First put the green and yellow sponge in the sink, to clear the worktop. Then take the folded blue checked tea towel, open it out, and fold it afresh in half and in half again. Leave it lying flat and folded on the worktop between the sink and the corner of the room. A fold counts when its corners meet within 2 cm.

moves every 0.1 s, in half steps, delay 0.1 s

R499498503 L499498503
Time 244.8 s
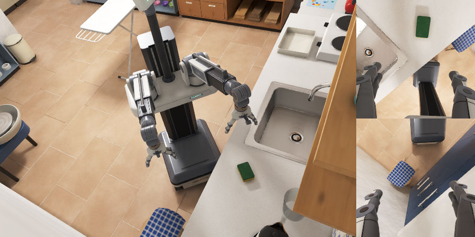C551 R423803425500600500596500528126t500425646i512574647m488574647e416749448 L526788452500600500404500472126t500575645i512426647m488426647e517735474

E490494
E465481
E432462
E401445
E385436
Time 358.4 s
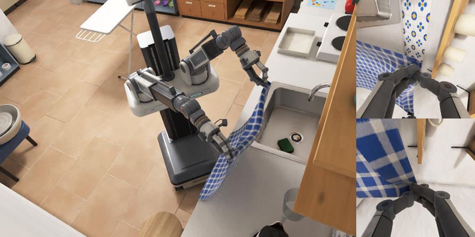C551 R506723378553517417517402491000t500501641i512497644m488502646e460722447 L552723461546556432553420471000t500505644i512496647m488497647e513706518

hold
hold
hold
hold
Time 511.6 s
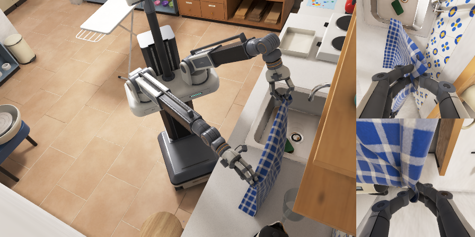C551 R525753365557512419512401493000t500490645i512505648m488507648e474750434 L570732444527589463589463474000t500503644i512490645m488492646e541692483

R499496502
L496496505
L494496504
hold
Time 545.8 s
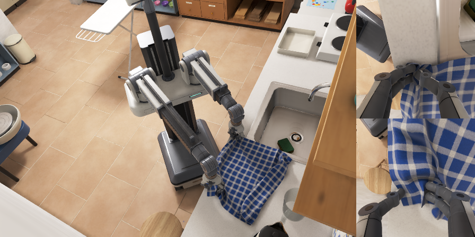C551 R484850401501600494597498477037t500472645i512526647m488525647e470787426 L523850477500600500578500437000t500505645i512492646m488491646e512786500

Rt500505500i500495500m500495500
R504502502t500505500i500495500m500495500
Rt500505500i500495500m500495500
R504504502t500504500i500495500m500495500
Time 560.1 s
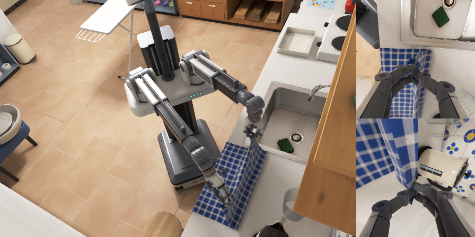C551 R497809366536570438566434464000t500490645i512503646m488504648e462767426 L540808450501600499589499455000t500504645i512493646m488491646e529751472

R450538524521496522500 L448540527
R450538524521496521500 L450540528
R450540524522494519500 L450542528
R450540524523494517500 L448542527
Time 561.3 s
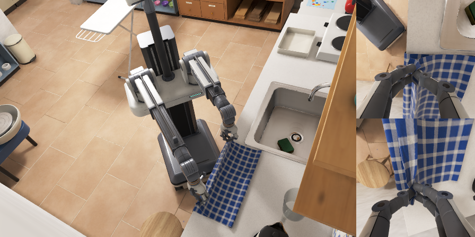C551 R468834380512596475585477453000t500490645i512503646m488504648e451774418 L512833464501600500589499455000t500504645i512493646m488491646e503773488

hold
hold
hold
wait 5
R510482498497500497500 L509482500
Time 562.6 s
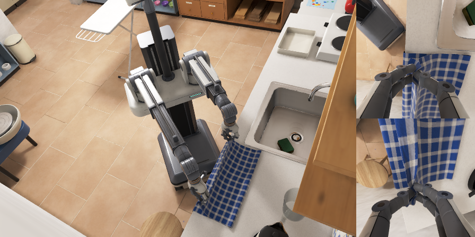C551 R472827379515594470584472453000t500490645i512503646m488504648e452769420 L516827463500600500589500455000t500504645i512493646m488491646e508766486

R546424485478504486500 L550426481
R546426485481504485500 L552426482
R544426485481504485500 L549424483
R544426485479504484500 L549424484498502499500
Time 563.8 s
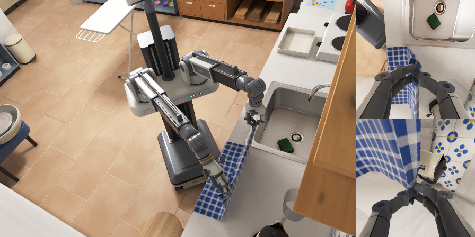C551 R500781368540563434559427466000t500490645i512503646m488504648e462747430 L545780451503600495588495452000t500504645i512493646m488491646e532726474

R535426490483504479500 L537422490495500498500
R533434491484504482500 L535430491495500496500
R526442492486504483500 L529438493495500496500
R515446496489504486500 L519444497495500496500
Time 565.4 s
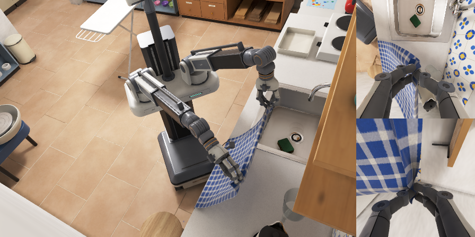C551 R510748365550534421534408481000t500490645i512503646m488504648e466734434 L556745448511598483586482453000t500504645i512493646m488491646e537698477

hold
R497498501
hold
hold
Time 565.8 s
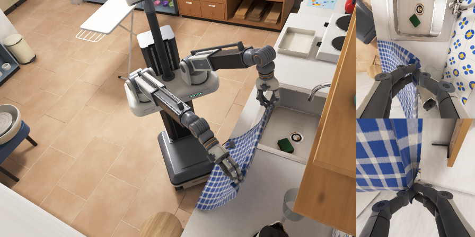C551 R510748365550534421533408481000t500490645i512503646m488504648e466734434 L556745448511598483586482453000t500504645i512493646m488491646e537698477

hold
hold
hold
hold
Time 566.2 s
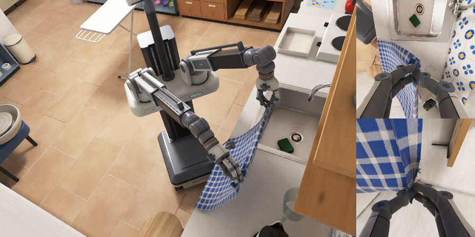C551 R510748365550534421533408481000t500490645i512503646m488504648e466734434 L556745448511598483586482453000t500504645i512493646m488491646e537698477

hold
hold
hold
hold
R498494499499500497500 L499490502498498499500
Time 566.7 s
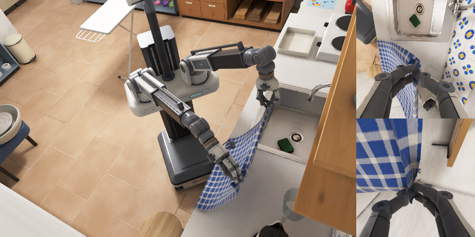C551 R510748365550534421533408481000t500490645i512503646m488504648e466734434 L556745448511598483586482453000t500504645i512493646m488491646e537698477

R499490497496500494500 L500480500496498498500
R499486497494502493500 L501472498495500498500
R499486497494502493500 L501470498495500496500
R499484497494502493500 L503472499495500496500
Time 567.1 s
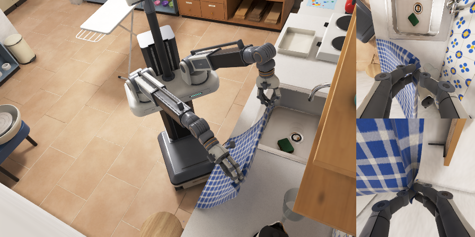C551 R511745365551529419529406484000t500490645i512503646m488504648e466734434 L557741447513597480586479454000t500504645i512493646m488490647e537695477

R500486496495502491500 L503476499495500498500
R499488497496500494500 L502478501495500498500
R499492497497500497500i500479488 L500482500
hold
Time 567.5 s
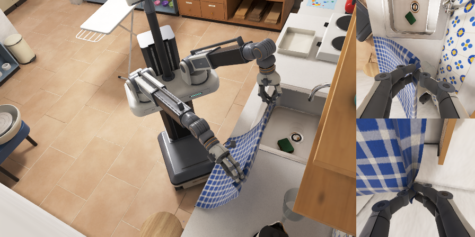C551 R512743364552525418524404486000t500490645i512503646m488504648e466734434 L558736446514596477586476454000t500504645i512493646m488490647e537692478

hold
L498498504
hold
hold
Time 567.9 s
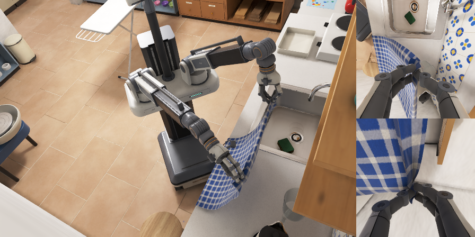C551 R512743364552525418524404486000t500490645i512503646m488504648e466735434 L558736446514596477586476454000t500504645i512493646m488490647e537691478

hold
hold
hold
hold
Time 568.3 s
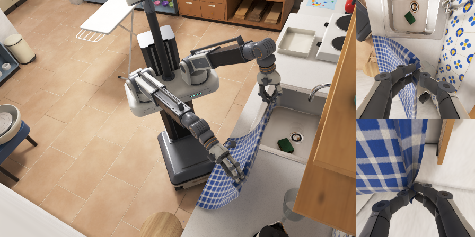C551 R512743364552525418524404486000t500490645i512503646m488504648e466735434 L558736446515596477586476454000t500504645i512493646m488490647e537691478

hold
hold
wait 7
R497510501 L499512502498500499500
R500524500501500503500 L502526501
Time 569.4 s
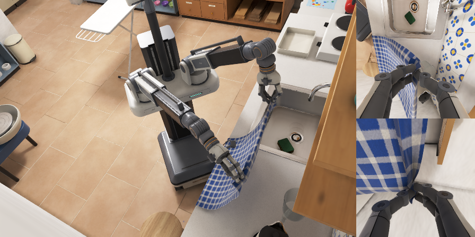C551 R512743364552525418524404487000t500490645i512503646m488504648e466735434 L558737446515596477586476454000t500504645i512493646m488490647e537692478

R503540497502500505500 L506546501497500497500
R504552495504500506500 L510558498
R503556497504498506500 L510568498496500498500
R503558497504498506500 L511566496496498498500
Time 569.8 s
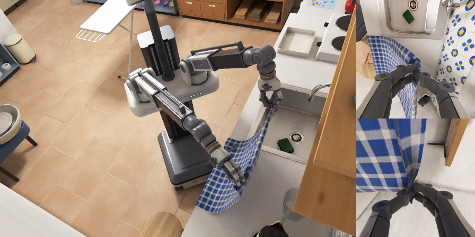C551 R513753363552528419527405485000t500490645i512503646m488504648e467742433 L560748445516596475585474455000t500504645i512493646m488490647e538702478

R503558497504500506500 L510568498497498497500
R503558497504500506500 L510566498497500497500
R503558497505498509500 L510568498497500497500
R503558497505498509500 L508568497496500498500
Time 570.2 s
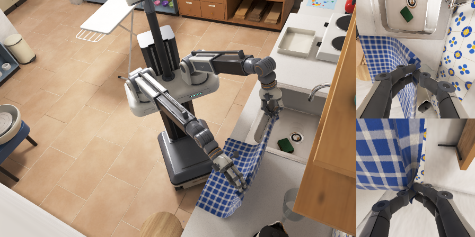C551 R514763362551531420531406483000t500490645i512503646m488504648e468748432 L562760444518595474585472455000t500504645i512493646m488490647e538712479

R502560496504498506500 L507568499
R501560498504500506500 L506568501500500500500
R498560499506500507500 L504568500507500503500
R499562502505498509500 L502568501512500508500
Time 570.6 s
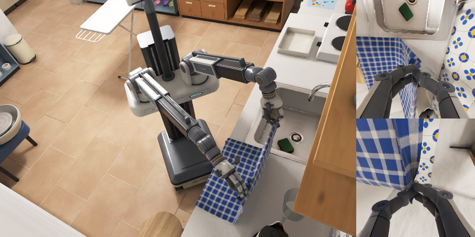C551 R515777362550537422536409480000t500490645i512503646m488504648e470758430 L564776443517595475585473455000t500504645i512493646m488490647e540727478

R496566500505498509500 L497568501515500511500
R493566501505498509500 L495568502515500511500
R487562505507500510500 L489566506516500509500
R483562510509498510500 L482564512516500509500
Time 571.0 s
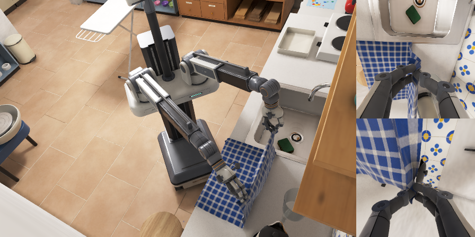C551 R515789362550541424540411478000t500490645i512503646m488504648e470764429 L563788443511598483587482453000t500504645i512493646m488491647e542734474

R476558514512496516500 L476560515513500510500
R471554516516496523500 L470556519511500509500
R465548519519496526500 L462552522510500507500
R460546521519496526500 L458548525510500507500
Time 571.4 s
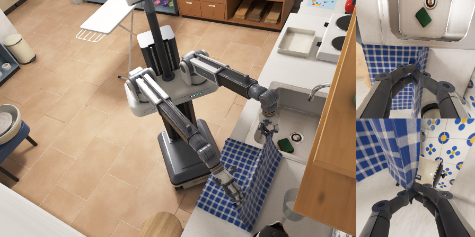C551 R510801365545554429551419471000t500490645i512503646m488504648e468769429 L558801446505600493587492452000t500504645i512493646m488491646e542744472

R458544521520494524500 L455544526510500507500
R457542522520494524500 L455542526508500506500
R457542522519496522500 L455542526507500503500
R456540524517496521500 L455540528
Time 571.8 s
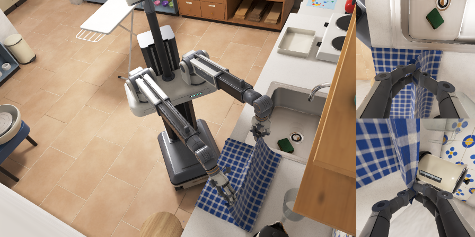C551 R501812370537571440566435463000t500490645i512503646m488504648e465769428 L548812452500600499587499451000t500504645i512493646m488491646e535755474

R455540526518496519500 L453540527
R454540525519494517500 L452540529
R454540525519494517500 L452540529
R454540525519496517500 L452540529
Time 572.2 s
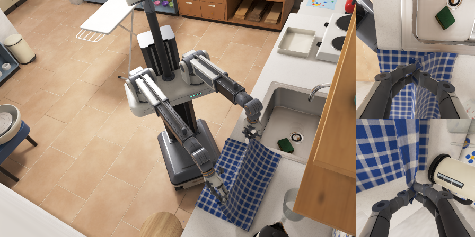C551 R493820374530580449574446459000t500490645i512503646m488504648e462771427 L540820457500600500587500451000t500504645i512493646m488491646e528761478

R455540526519496517500 L453540527
R455540526517496516500 L455540528
R458538525516496514500 L457536527
R462532522514498513500 L463532525
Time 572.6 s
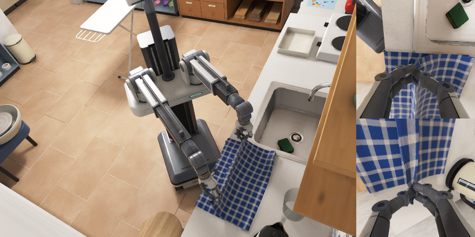C551 R484829379522589460580460456000t500490645i512503646m488504648e459774426 L530829462501600500587500452000t500504645i512493646m488491646e519768484

R470524517511498509500 L470526519
R479518513506498505500 L479518513
R488508508504500502500 L490508509
R496500505502500501500 L496500505
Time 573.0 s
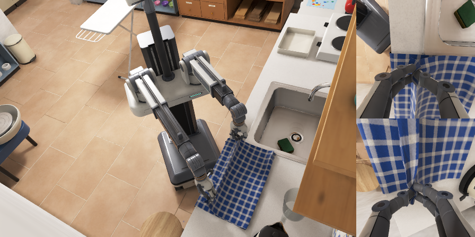C551 R479834382517593466583468454000t500490645i512503646m488504648e456777425 L525834465500600500587500452000t500504645i512493646m488491646e514774488

hold
hold
hold
R491502505501500507500 L493500506502500505500
R483506510502502516500 L485506509507500514500
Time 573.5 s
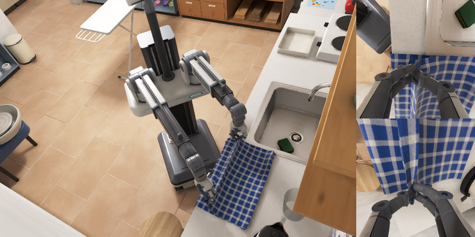C551 R478834383516593467583470454000t500490645i512503646m488504648e456777425 L524834466499600501587501451000t500504645i512493646m488491646e514774488

R474510515504502526500 L475512513512500523500
R468512517505502533500 L468516517515500526500
R465514515506502536500 L468516518515500526500
R467512516505502533500 L471514516514500524500
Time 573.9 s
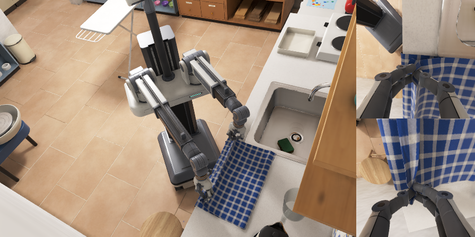C551 R473837385499595469587486453000t500490645i512503646m488504648e460778426 L519837468485598509586518452000t500504645i512493646m488491646e517776486

R475508513504502526500 L477510512511498520500
R483506510503502519500 L483506510507498514500
R489502504 L490502507503500508500
hold
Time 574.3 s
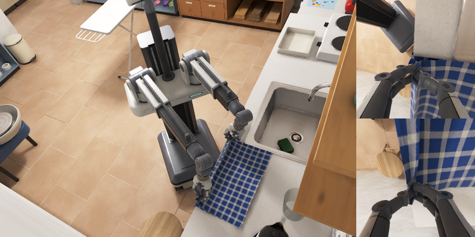C551 R468840387482594472587502451000t500490645i512503646m488504648e465781426 L514840470472595515583532454000t500504645i512493645m488491646e520780484

hold
L498496504
hold
hold
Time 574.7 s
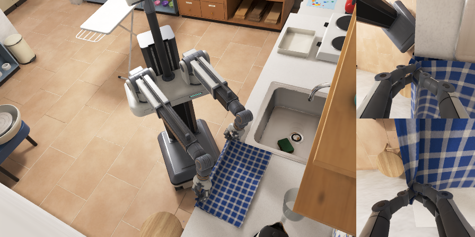C551 R468840387482594472587502451000t500490645i512503646m488504648e465781426 L514840470472595515583532454000t500504645i512493645m488491646e520781484

R497502503 L498502504
R496508505 L497508503
R494514504502498501500 L496516505
R494520504 L493522506
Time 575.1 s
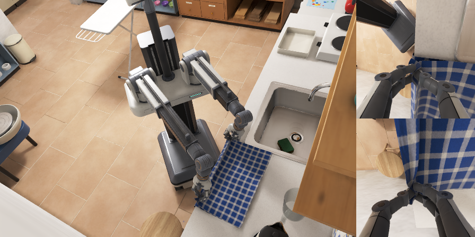C551 R467841388482594473587502452000t500490645i512503646m488504648e464782426 L514842470472595515583532454000t500504645i512493645m488491646e519782484

R491522505503500499500 L493524506
R491520505 L493522506
R493514506 L493518506
R496510505502500501500 L496512505
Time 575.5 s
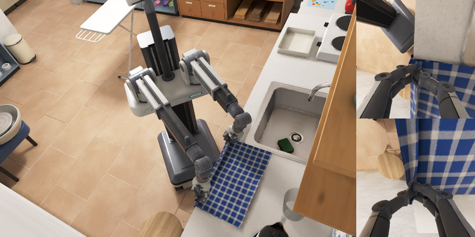C551 R466846388483595474587503452000t500490645i512503646m488504648e463785426 L512846471472595515583532454000t500504645i512493645m488491646e518785485

R497506503 L498506504
hold
hold
hold
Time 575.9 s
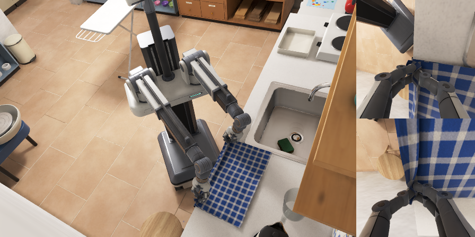C551 R466847389482595475587503452000t500490645i512503646m488504648e463787426 L512848471472595515583532454000t500504645i512493645m488491646e518787485

hold
L497498503t500473482i500520490m500522489
L497496503t500489492i500506496m500508495
L496494505t500519500i500481501m500483500
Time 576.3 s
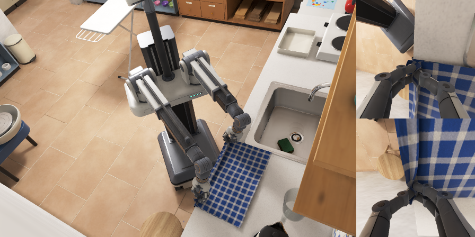C551 R466847389482595475587503452000t500490645i512503646m488504648e463787426 L512848471472595515583532454000t500504645i512493645m488491646e518787485

L493492506t500537501i500466502m500474501
L493492506t500539501i500464502m500464501
L494492504t500528500i500475500m500475500
L494492504t500512499i500489499m500487499
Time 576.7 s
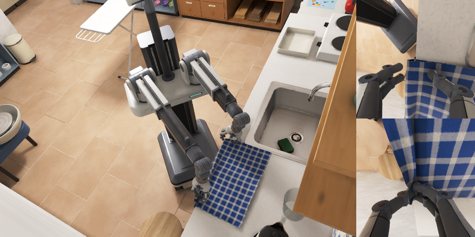C551 R466847389482595475587503452000t500490645i512503646m488504648e463787426 L511846472472595515583532454062t500540646i512460647m488461647e517786486

L494492504t500506499i500497499
L494492504t500503500
L494490504t500501500
L494490504t500499500
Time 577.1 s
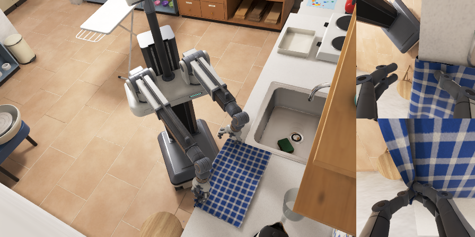C551 R466847389482595475587503452000t500490645i512503646m488504648e463787426 L510845473472595515583532454071t500545645i512457646m488457646e516785486

L493492506
L493492506t500499500
L494492504
L497494503
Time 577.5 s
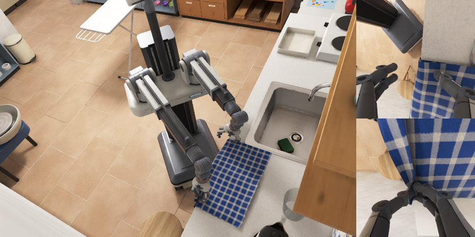C551 R466847389482595475587503452000t500490645i512503646m488504648e463787426 L509844473472595515583532454070t500544645i512457646m488457646e515784487

hold
hold
hold
L503480488
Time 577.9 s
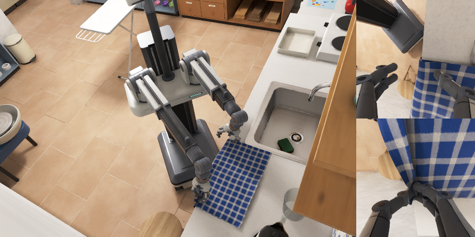C551 R466847389482595475587503452000t500490645i512503646m488504648e463787426 L509844473472595515583532454070t500544645i512457646m488457646e515784487

L507464470501498498500
L514458445502484496500
L520464426501464492500
L523482409499444488500
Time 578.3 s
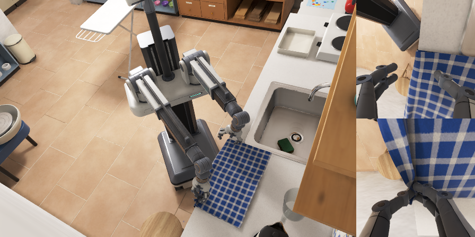C551 R466847389482595475587503452000t500490645i512503646m488504648e463787426 L511838465472595514587531461070t500544645i512457646m488457646e516780482

L524500403498432484500
L522512402498426484500
L522512402499424482500
L524512401499422482500
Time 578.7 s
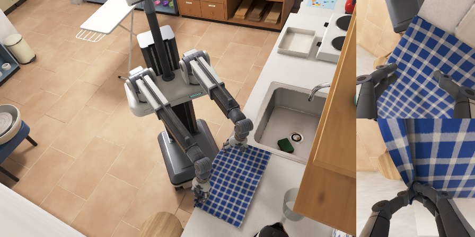C551 R466847389482595475587503452000t500490645i512503646m488504648e463787426 L517839442481598501597519513070t500544645i512457646m488457646e519778465

L523512401497422481500
L523512401497424481500
L522510402498424484500
L521508409498428484500
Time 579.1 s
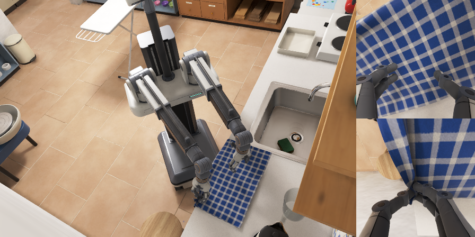C551 R466847389482595475587503452000t500490645i512503646m488504648e463787426 L522842421495600494578508562070t500544645i512457646m488457646e517780449

L519508419498436486500
L513506436499450488500
L510504454498464490500
L503502477498480495500
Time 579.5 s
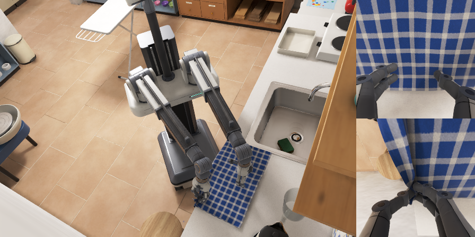C551 R466847389482595475587503452000t500490645i512503646m488504648e463787426 L526844407506600494551502586070t500544645i512457646m488457646e515781435

hold
hold
hold
R497496503t500529482i500480488m500475485 L500502500
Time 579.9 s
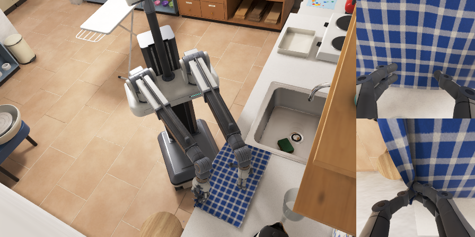C551 R466847389482595475587503452000t500490645i512503646m488504648e463787426 L526844406506600494548502588070t500544645i512457646m488457646e514782434

R496494505t500516490i500493495m500489492 L501508498
R494492504t500488499i500520501m500517499 L501510498499502497500
R494492504t500470501i500532502m500536499 L501510498
R493492506t500465502i500540502m500537500 L501510498
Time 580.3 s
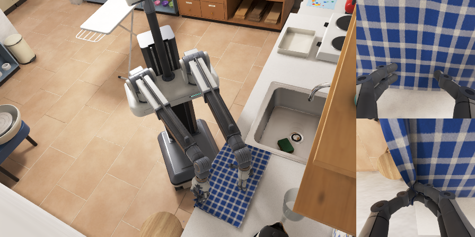C551 R465846389482595475587503452004t500488643i512509645m488509646e462786426 L526846405507600493549502587070t500544645i512457646m488457646e514783434

R493492506t500472501i500529500m500529500 L501510498
R493492506t500487499i500515499m500513499 L501506498498500499500
R493492506t500496499
R493492506 L499498502
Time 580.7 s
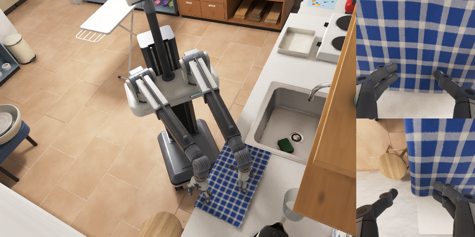C551 R463845390482595475587503452070t500456645i512542647m488543647e461785427 L526849405508599493549503587070t500544645i512457646m488457646e514785434

R494492504
R494492504
R493492506
R493492506
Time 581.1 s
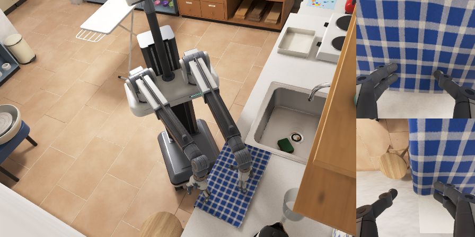C551 R462844390482595475587503452070t500456645i512543647m488543647e460785428 L526849405508599493549503587070t500544645i512457646m488457646e514786434

R493490506
R499476508
R504464511498504499500
R511466516501526494500
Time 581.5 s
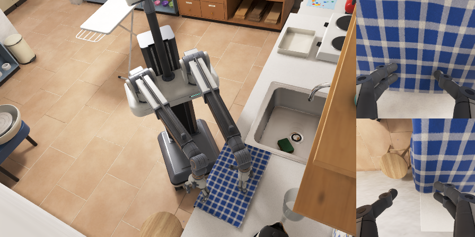C551 R462841392482595474587503451070t500456645i512543647m488543647e459783429 L526849405508599493549503587070t500544645i512457646m488457646e514786434

R512478516503550488500
R514488517502566486500
R516492518502570486500
R515494520503572484500
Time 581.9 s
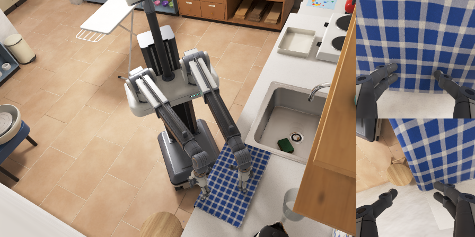C551 R465838395482597483560497420070t500456645i512543647m488543647e462778427 L526849405508599493549503587070t500544645i512457646m488457646e514786434

R516494518503572484500
R513494519503572484500
R515494520503572484500
R515496520503572484500
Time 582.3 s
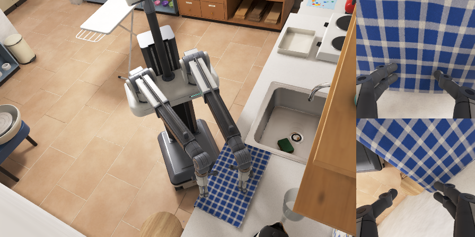C551 R468837399487599492519495402070t500456645i512543647m488543647e463777425 L526849405508599493549503587070t500544645i512457646m488457646e514785434

R515496520503570484500
R513496519502566486500
R511494516501558487500
R510494513500546489500
